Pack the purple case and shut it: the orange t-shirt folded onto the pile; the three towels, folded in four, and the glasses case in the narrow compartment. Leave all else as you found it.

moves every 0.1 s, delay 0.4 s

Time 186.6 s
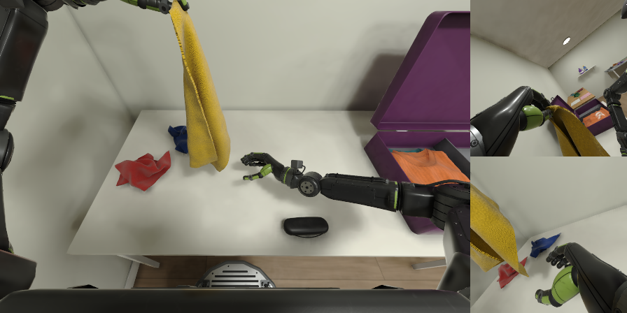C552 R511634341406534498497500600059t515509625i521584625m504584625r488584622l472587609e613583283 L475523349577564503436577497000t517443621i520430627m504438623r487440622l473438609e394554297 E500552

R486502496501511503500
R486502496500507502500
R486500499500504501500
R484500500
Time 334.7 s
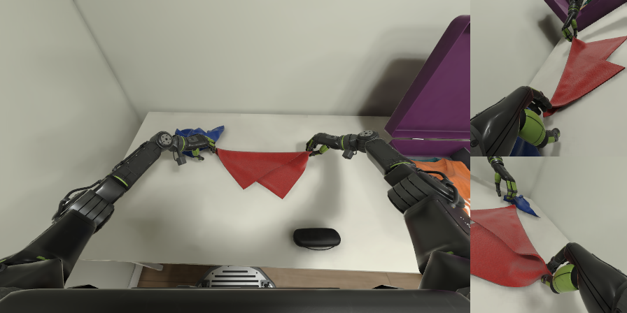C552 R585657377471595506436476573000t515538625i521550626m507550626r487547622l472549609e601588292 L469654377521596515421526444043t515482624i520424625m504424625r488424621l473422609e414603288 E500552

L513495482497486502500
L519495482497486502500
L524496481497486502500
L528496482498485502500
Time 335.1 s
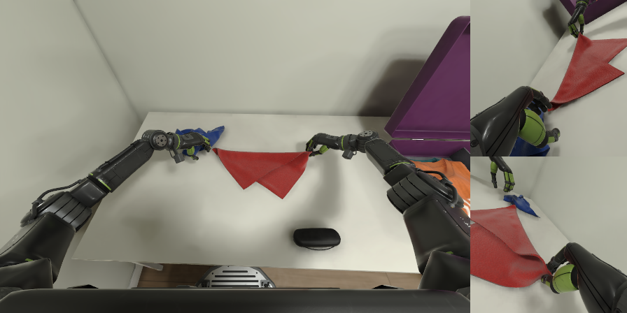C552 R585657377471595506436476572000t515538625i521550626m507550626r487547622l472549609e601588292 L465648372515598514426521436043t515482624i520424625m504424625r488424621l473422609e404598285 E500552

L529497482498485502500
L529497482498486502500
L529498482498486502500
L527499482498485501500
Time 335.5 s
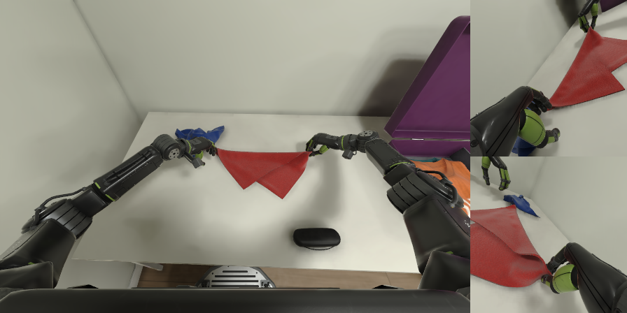C552 R585657377471595506436476573000t515538625i521550626m507550626r487547622l472549609e601588292 L474646364509599512443515420043t515482624i520424625m504424625r488424621l473422609e404601282 E500552

L526502482499485501500
L525507483499486501500
L526512482499486500500
L526515483499486500500
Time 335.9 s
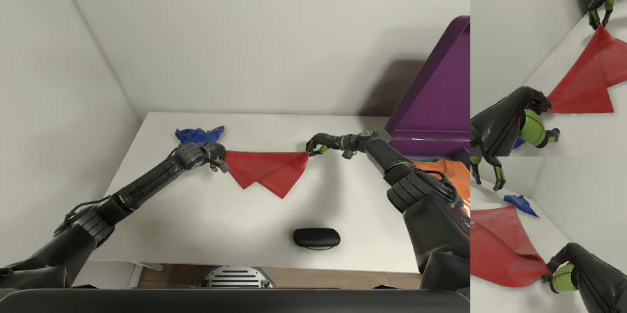C552 R585657377471595506436476573000t515538625i521550626m507550626r487547622l472549609e601588292 L486645356504599510461511409043t515482624i520424625m504424625r488424621l473422609e414609281 E500552

L525516484500487501500
L522516486500488501500
L518513489500491500500
L512510491500494500500
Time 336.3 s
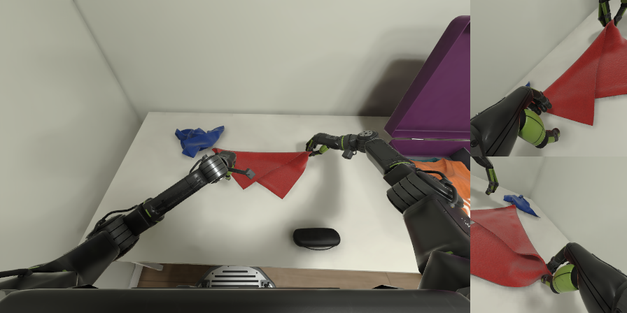C552 R585657377471595506436476573000t515538625i521550626m507550626r487547622l472549609e600588292 L498649349502600509482509402043t515482624i520424625m504424625r488424621l473422609e427617279 E500552

L505504495500497500500
L501501498
hold
L499499499500500500500
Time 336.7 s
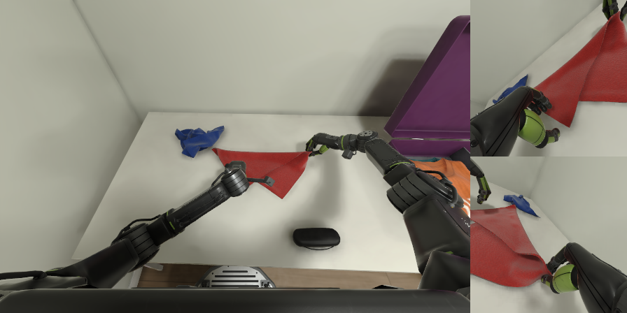C552 R585657377471595506436476573000t515538625i521550626m507550626r487547622l472549609e600588292 L506655345500600509496509400043t515482624i520424625m504424625r488424621l473422609e440621275 E500552

hold
L501501499500501500500
L503503500500503500500e499497505
L504505501500505500500
L504507501500506500500
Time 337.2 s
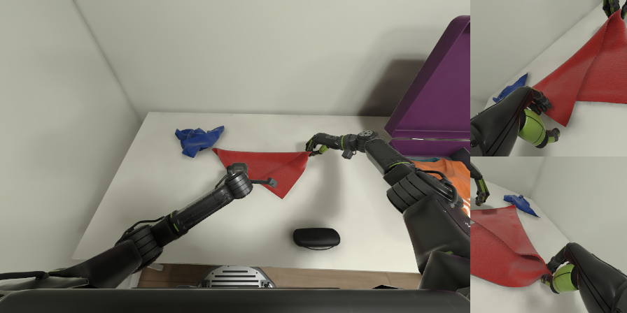C552 R585657377471595506436476572000t515538625i521550626m507550626r487547622l472549609e600588292 L507657344500600509499509400043t515482624i520424625m504424625r488424621l473422609e442622274 E500552

L503510500500505500500
L501510500501504500500
L500510499500503499500
L499509499500501499500
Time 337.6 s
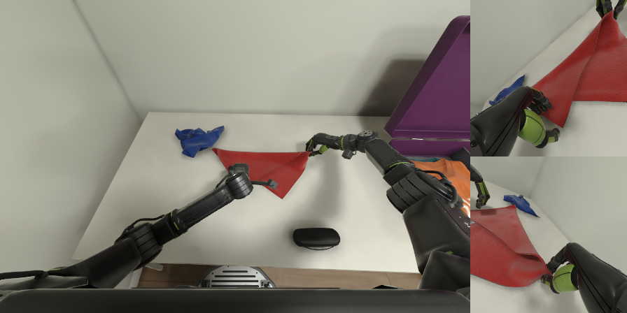C552 R585657377471595506436476573000t515538625i521550626m507550626r487547622l472549609e600588292 L509659344500600508494508401043t515482624i520424625m504424625r488424621l473422609e441621275 E500552

L499507499
L500505499
hold
hold
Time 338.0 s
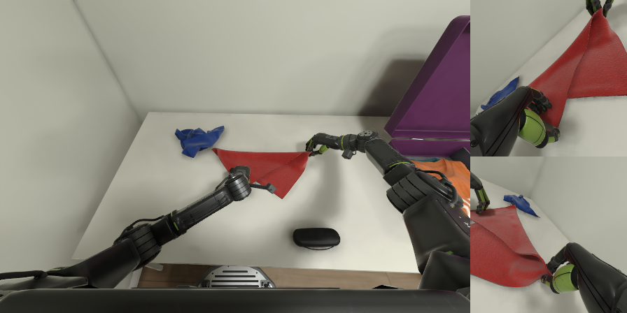C552 R585657377471595506436476572000t515538625i521550626m507550626r487547622l472549609e600588292 L510663344501600509489509401043t515482624i520424625m504424625r488424621l473422609e441621275 E500552

hold
Lt501495500i501505500m500505500r500505500l500504500
L498504499
Li500505500m500505500r500505500l500504500
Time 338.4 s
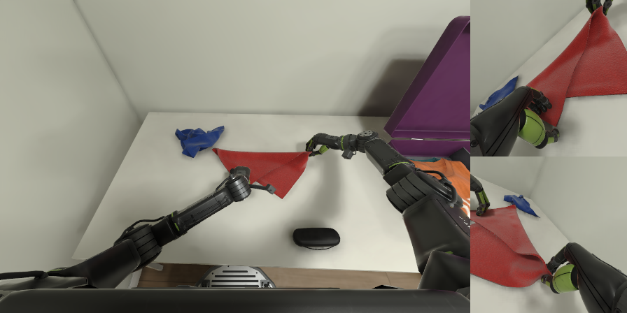C552 R585657377471595506436476573000t515538625i521550626m507550626r487547622l472549609e600588293 L510665345501600509489509401043t514482624i520424625m504424625r488424621l473422609e441622275 E500552

Li500505500m500505500r500505500l500504500
Lt502495500i500505500m500505500r500505500l500504500
Lt502500500i500505500m500505500r500505500l500504500
Li500505500m500505500r500505500l500505500
Li500505500m500505500r500505500l500505500
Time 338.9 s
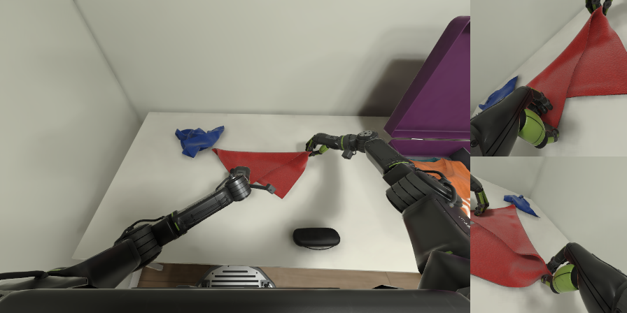C552 R585657378471595506436476572000t515538625i521550626m507550626r487547622l472549609e600588293 L510665345501600508489508401038t513482624i521429625m504429625r488429621l473426609e441622275 E500552

Li500505500m500505500r500505500l500505500
Li500506500m500506500r500505500l500506500
Li500506500m500506500r500505500l500506500
Li500506500m500506500r500505500l500506500
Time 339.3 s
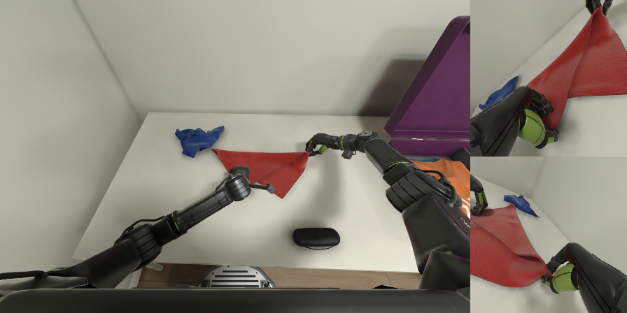C552 R585657378471595506436476573000t515538625i521550626m507550626r487547622l472549609e600588293 L510665345501600508489508401033t514482624i521434625m504434626r488435621l473430609e441622275 E500552

Lt501498500i500506499m500506499r500505500l500506500
Li500507499m500506499r500505500l500506500
Li500506500m500505500r500505500l500506500
Li500505500m500504500r500505500l500506500
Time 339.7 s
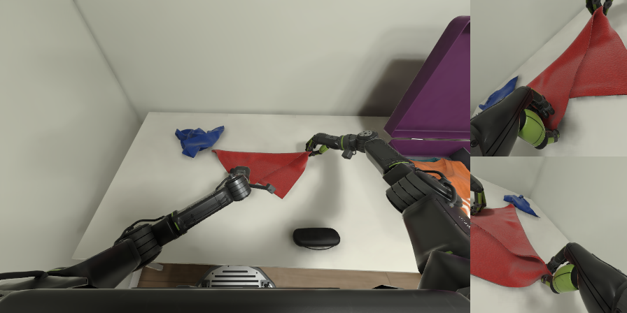C552 R585657378471595506436476572000t515538625i521550626m507550626r487547622l472549609e600588293 L510665345501600508489509401027t514483624i521441626m504441626r488442622l472439610e441622275 E500552

Li500505499m500505500r500505500l500505500
Lm500505500
Lt502480497i499508497m500503498
Lt504465491i498514493m500506496
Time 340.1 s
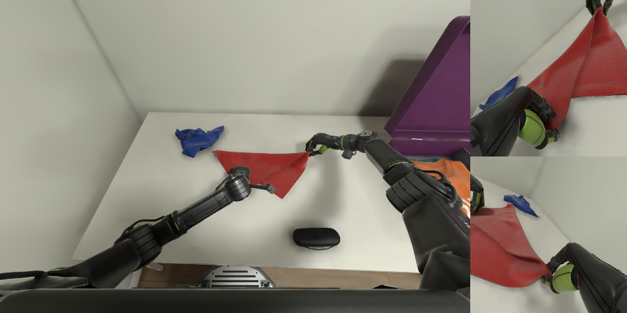C552 R585657377471595506436476572000t515538625i521550626m507550626r487547622l472549609e600588293 L510665345501600508489509401020t514483624i521448626m504448625r488448622l472446610e441622275 E500552

Lt505455483i497519489m501509494
Lm501509496
Lt505464484
Lt505464484
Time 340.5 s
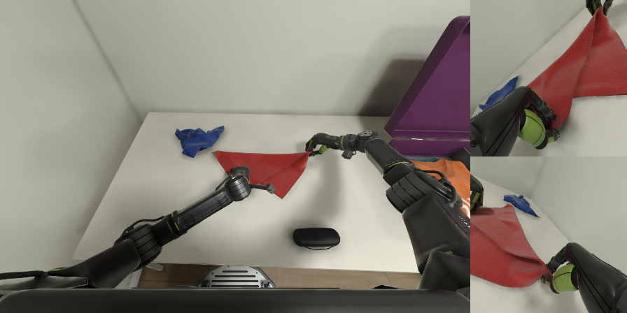C552 R585657377471595506436476573000t515538625i521550626m507550626r487547622l472549609e600588293 L510665345501600509489509401011t514480624i521454624m504453625r488453622l472451610e441622275 E500552

Lt505464483
Lt505464483i497520489m501507497
hold
hold
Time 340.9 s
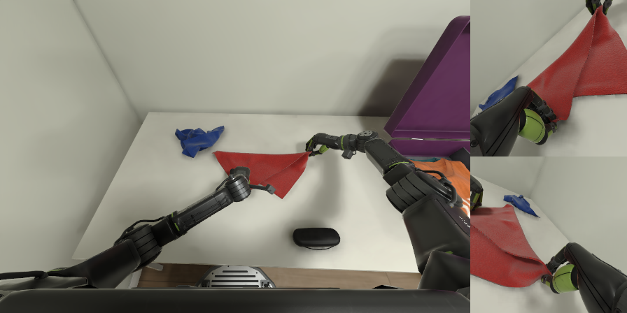C552 R585657377471595506436476572000t515538625i521550626m507550626r487547622l472549609e600588293 L510665345501600509489509401000t515469623i521454624m504457622r488453622l472451610e441622275 E500552

Lt505464483
hold
hold
hold
hold
hold
hold
hold
Lt505464483
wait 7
L499502499
R498497498 L499498499
R498495497501501499500 L498493499
R498493495502501499500 L498486500
R497490493 L499480500t505464483
R496487492503500499500e517494487 L499477500501502500500
R496486492503501499500 L499476500502503500500
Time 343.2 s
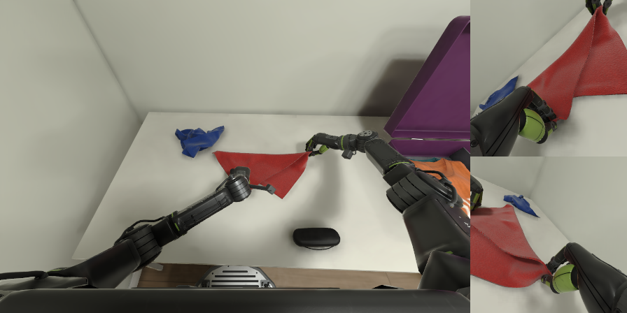C552 R585657377471595506436476572000t515538625i521550626m507550626r487547622l472549609e601588292 L510665345501600509489509401000t515468623i521453625m504457623r488453622l472451610e441622275 E500552

R496485491503501500500 L497475500503505499500
R496485491502500500500 L495476500504507499500
R497484490502500499500 L492477500504508499500e482494507
R497483490502501499500 L490477500504508499500
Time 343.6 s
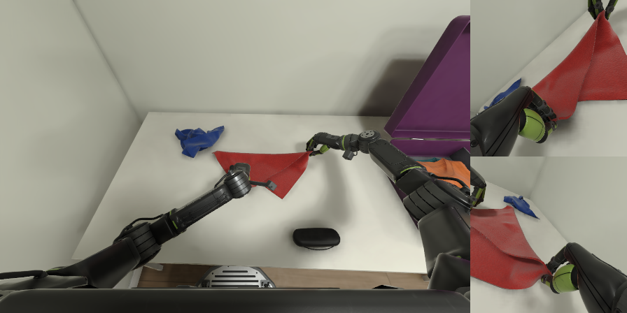C552 R584653375472596509436474572000t515538625i521550626m507550626r487547622l472549609e608587286 L510658345501600509488509401000t515467623i521452625m504457624r488453622l472451610e440621276 E500552

R498483490502501500500 L489479500504507499500
R498484491502500500500 L490481499504506499500
R499487493 L491485500503505499500
R499490495501500500500 L493490500501504499500
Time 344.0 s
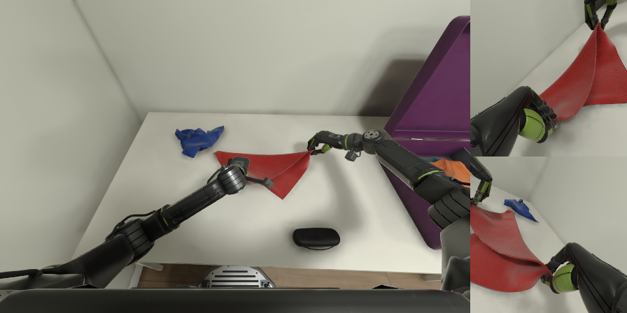C552 R583647372473595513436472572000t515538625i521550626m507550626r487547622l472549609e615584280 L508648345503599514479515403000t515467624i521452625m504457624r488453622l472451610e435619278 E500552

L496494500
R499497499
R499498499
L499499499501500500500
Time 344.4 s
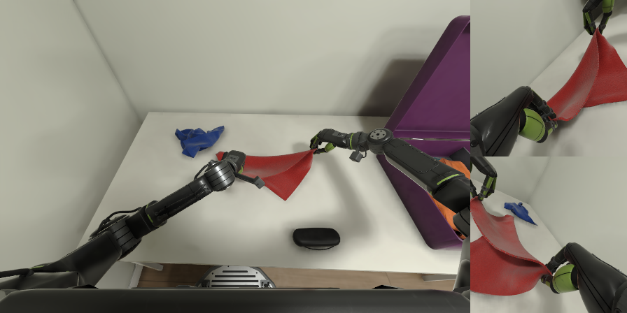C552 R582641369474595515437471572000t515538625i521550626m507550626r487547622l472549609e620581275 L504640346506598519470520407000t516467623i521452625m504457624r488453622l472451610e428617279 E500552

hold
hold
hold
hold
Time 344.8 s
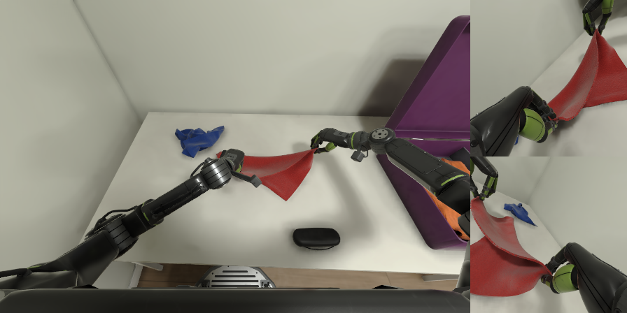C552 R582640368473595516437471572000t515538625i521550626m507550626r487547622l472549609e620580274 L504639346507598519469520407000t516467623i521452625m504457624r488453622l472451610e426616279 E500552

hold
R499499500
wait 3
R497492495501500499500 L494494499501501500500
R494486490502501499500 L488487499501503499500
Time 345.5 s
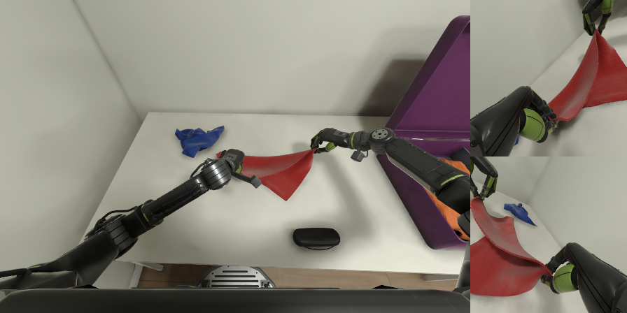C552 R582640369473595516437471572000t515538625i521550626m507550626r487547622l472549609e620580274 L504639346507598520469521407000t516467623i521452625m504457624r488453622l472451610e426616279 E500552

R492479484503501500500 L483480498502505498500
R490475480503500500500 L479475497503507498500
R489471478503501500500e515478482 L476471497504508498500
R488469477503501500500 L476469496504508498500
R489467477504501500500 L477468496503508498500e468479502
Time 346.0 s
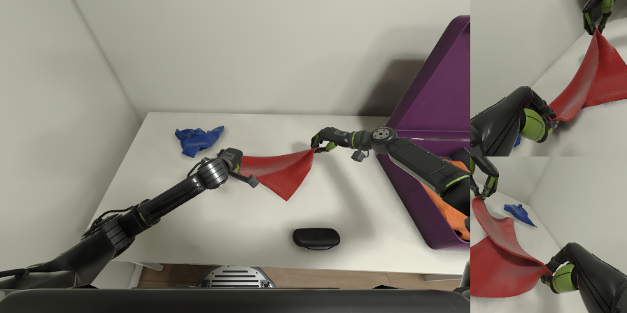C552 R581637367474595517437470572000t515538625i521550626m507550626r487547622l472549609e622578272 L501636346507598521467522408000t516467623i521452625m504457624r488453622l472451610e423616279 E500552

R489468477504501500500 L478467495503509498500
R489467478503501500500 L478467494504509498500
R489467478503500500500 L479468493504508498500
R490467477503500500500 L481467493503507498500
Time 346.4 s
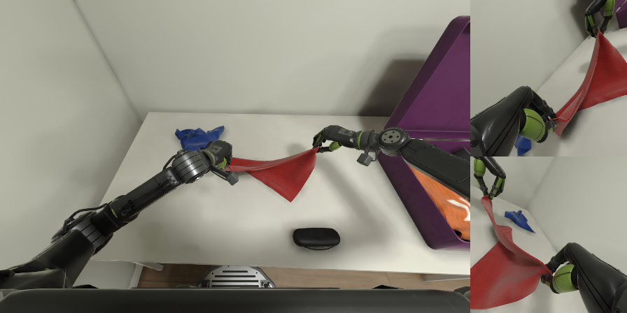C552 R577626359474594522438467571000t515538625i521550626m507550626r487547622l472549609e629570264 L493625345512596525458528414000t516466623i521451625m504458623r488453622l472451610e411610278 E500552

R490467478502500501500 L482466493503506498500
R491467479502500501500 L483466491503505498500
R491466479502500502500 L483466489502505498500
R491466479 L484467487502504497500
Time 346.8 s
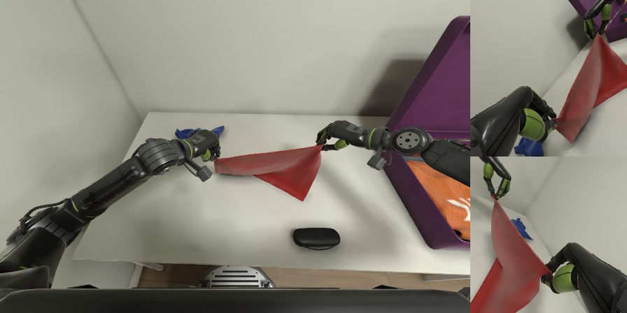C552 R573612350475593527439463570000t515538625i521550626m507550626r487547622l472549609e633561255 L484611343518594528448534421000t516466623i522451625m505460622r488453622l472451610e398601278 E500552

R492466479501500501500 L485466486503504497500t504466483
R493468481502500501500 L487469486502504498500
R494472483502500502500 L488472487502504499500
R496478487 L491477489502503499500
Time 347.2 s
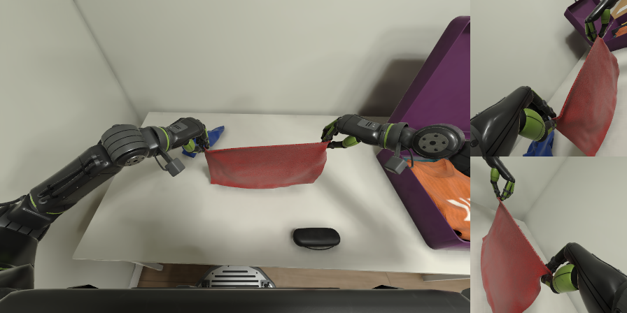C552 R569598341473591531440459569000t515538625i521550626m507550626r487547622l472549609e635555246 L477597339523592530443538427000t516465623i522450625m505460622r488453622l472451610e389591276 E500552

R497484491 L494484492501502499500
R499491495 L496491496
hold
hold
